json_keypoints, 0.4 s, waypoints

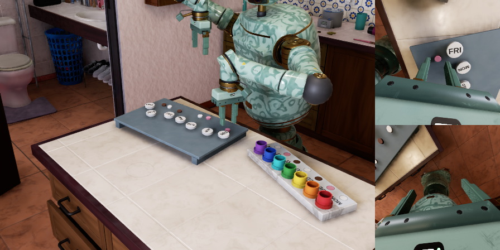R 355 -97 224, 0 0 -100, 0 -100 0, 110. L 407 308 75, 0 0 -100, 100 6 0, 35. Base. Camera 974 1478 701, -30 -84 -44, -94 34 -1
{"right": {"points": [354.9, -96.8, 344.3, 354.6, -31.9, 224.2, 354.7, -161.9, 224.3]}, "left": {"points": [407.2, 307.5, 195.4, 433.9, 309.1, 75.3, 379.5, 306.0, 75.5]}, "base": [0.0, 0.0, 0.000]}

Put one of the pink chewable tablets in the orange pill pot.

{"right": {"points": [354.7, -96.6, 344.4, 354.4, -31.7, 224.4, 354.5, -161.7, 224.5]}, "left": {"points": [407.5, 307.8, 170.6, 434.2, 309.1, 50.5, 379.8, 306.0, 50.7]}, "base": [-0.1, 0.2, 0.000]}
